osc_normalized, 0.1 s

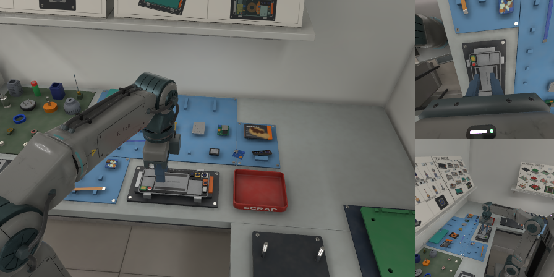R 304 -187 52, 0 0 -100, 98 -17 0, 23. Base. Camera -253 -221 666, 73 -9 -67, -10 -99 3

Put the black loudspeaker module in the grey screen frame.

[0.077, -0.105, 0.010, 0.000, 0.000, 0.000, 0.50, 0.000, 0.000, 0.000]
